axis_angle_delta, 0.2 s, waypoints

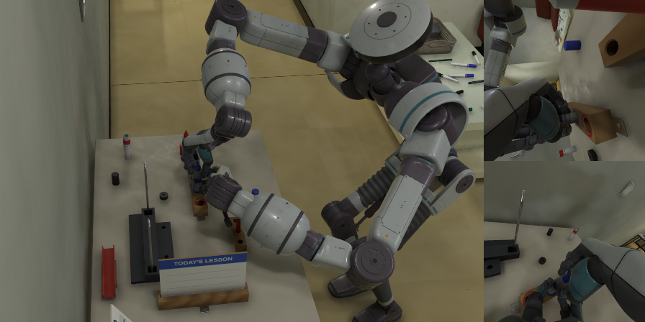R 745 -58 120, 0 2 -100, 45 -89 -1, 20, tips 21 37 153, 34 77 155, 9 77 155. L 744 -53 71, 43 -74 -52, 87 50 0, 17, tips 20 -39 153, 33 -76 154, 9 -76 155. Base. Camera 1306 1384 1384, -35 -70 -62, -91 41 4

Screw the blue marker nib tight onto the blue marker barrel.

right position: -0.1 0.0 0.0; rotation: -0.12 0.01 0.99 6.4; gripper: 2.0; thumb: 0.0 0.1 0.0; index: 0.0 0.2 0.0; middle: 0.0 0.1 0.0
left position: 0.0 0.0 0.0; rotation: 0.17 -0.86 0.48 0.1; gripper: 0.2; thumb: 0.3 -1.5 -0.4; index: -0.1 1.0 -0.3; middle: 0.0 0.5 -0.2
base: 0.0 0.0 0.0
